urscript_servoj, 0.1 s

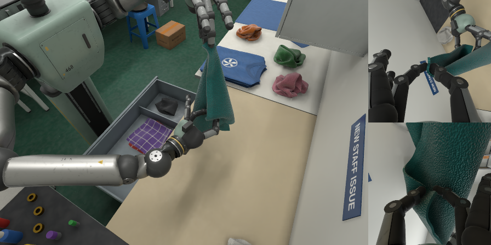R joints 91 38 -108 81 13 33 0, 700 12 1091, 24 97 -9, -97 24 0, 12, tips 0 -16 144, 23 97 134, 0 14 146, -23 98 133. L joints 114 32 -68 82 -71 9 101, 667 34 1330, 53 -62 -58, -37 45 -81, 0, tips 0 8 146, 23 -77 145, 0 -9 148, -23 -77 145. Torso joints 690. Base. Camera 832 -357 1592, -32 49 -81, 87 49 -4
servoj([1.5847, 0.6584, -1.8777, 1.4083, 0.2233, 0.5754, 0.0039]) # right
rq_move(230) # right
set_thumb([0.000, -0.016, 0.144]) # right
set_index([0.023, 0.097, 0.134]) # right
set_middle([0.000, 0.014, 0.146]) # right
set_ring([-0.023, 0.098, 0.133]) # right
servoj([1.9814, 0.5617, -1.1861, 1.4304, -1.2476, 0.1601, 1.7713]) # left
rq_move(255) # left
set_thumb([0.000, 0.008, 0.146]) # left
set_index([0.023, -0.077, 0.145]) # left
set_middle([0.000, -0.009, 0.148]) # left
set_ring([-0.023, -0.077, 0.145]) # left
set_torso([0.690])
set_base([0.000, 0.000, 0.0000])

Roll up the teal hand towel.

servoj([1.5718, 0.6617, -1.8520, 1.4055, 0.2036, 0.5839, 0.0696]) # right
set_thumb([0.000, -0.015, 0.144]) # right
set_index([0.023, 0.101, 0.130]) # right
set_middle([0.000, 0.013, 0.146]) # right
set_ring([-0.023, 0.102, 0.130]) # right
set_thumb([0.000, -0.017, 0.131]) # left
set_middle([0.000, 0.031, 0.121]) # left
set_ring([-0.023, -0.078, 0.145]) # left
set_base([0.000, 0.000, -0.0001])
